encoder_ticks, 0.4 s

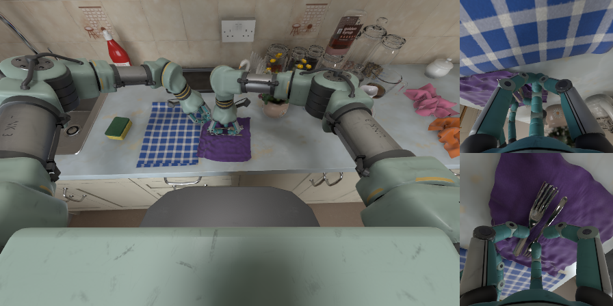R joints 78 7 -95 76 109 -97 -76, 522 17 926, 0 0 -100, -100 7 0, 25, tips 0 -21 133, 18 11 133, -18 10 133. L joints 86 29 -111 79 -90 57 50, 581 103 934, 7 -37 -92, 93 36 -8, 0, tips 0 5 148, 7 -4 147, -6 -2 148. Torso joints 468. Base. Head 0 60. Camera 95 1 1486, 50 0 -87, 0 -100 0
2938,2128,963,2916,3293,948,1183,25,0,-21,133,18,11,133,-18,10,133,3032,2378,789,2947,1027,2693,2613,0,0,5,148,7,-4,147,-6,-2,148,468,0,0,2048,2047,2730

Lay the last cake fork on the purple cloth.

2951,2133,965,2928,3307,939,1193,25,0,-21,133,17,10,132,-17,10,132,3032,2378,789,2947,1027,2693,2614,57,0,-30,120,-33,19,106,36,21,102,468,0,0,2048,2047,2730
